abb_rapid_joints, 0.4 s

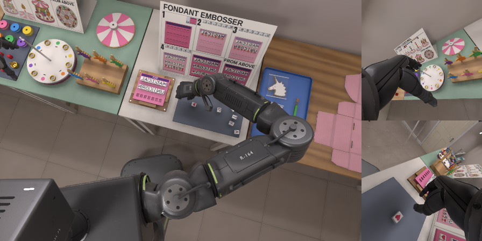R joints 94 80 -123 113 115 -37 -65, 400 -287 69, 5 0 -100, 26 96 1, 12, tips 13 22 104, 12 57 105, 5 36 62, -9 34 54, -19 33 49. L joints 132 55 -114 116 83 -70 62, 510 204 350, 0 0 -100, -100 0 0, 81, tips 13 10 103, 18 -89 104, 3 -90 105, -11 -90 102, -24 -88 86. Torso joints 782. Base. Camera 140 -239 909, 20 -2 -98, -17 -99 -1
T_ROB_R: MoveAbsJ [94.4,79.9,-123.2,112.8,115.1,-36.9,-64.8], vmax, fine, tool0;
T_ROB_R: g_MoveTo 12.3;
T_ROB_R: Set_thumb [12.7,22.0,104.1];
T_ROB_R: Set_index [12.4,57.5,105.1];
T_ROB_R: Set_middle [5.5,36.4,62.0];
T_ROB_R: Set_ring [-8.7,34.4,54.4];
T_ROB_R: Set_little [-18.6,33.2,48.9];
T_ROB_L: MoveAbsJ [131.6,54.5,-114.4,116.0,83.2,-70.3,62.1], vmax, fine, tool0;
T_ROB_L: g_MoveTo 80.6;
T_ROB_L: Set_thumb [12.6,10.3,103.3];
T_ROB_L: Set_index [17.8,-89.0,104.3];
T_ROB_L: Set_middle [3.3,-89.5,105.2];
T_ROB_L: Set_ring [-10.6,-90.1,102.1];
T_ROB_L: Set_little [-23.7,-87.9,85.7];
Set_torso [782.4];
Set_base [0.0,0.0,0.0];

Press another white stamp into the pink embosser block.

T_ROB_R: MoveAbsJ [91.9,87.8,-125.2,114.2,108.2,-30.1,-52.0], vmax, fine, tool0;
T_ROB_R: g_MoveTo 12.4;
T_ROB_R: Set_thumb [12.5,21.9,104.1];
T_ROB_R: Set_index [12.8,56.7,105.0];
T_ROB_R: Set_middle [5.4,36.4,61.5];
T_ROB_R: Set_ring [-8.7,33.4,55.5];
T_ROB_R: Set_little [-18.4,33.2,49.0];
T_ROB_L: MoveAbsJ [131.7,54.3,-114.3,115.5,83.5,-70.4,61.7], vmax, fine, tool0;
Set_torso [780.2];
Set_base [0.1,0.1,0.0];
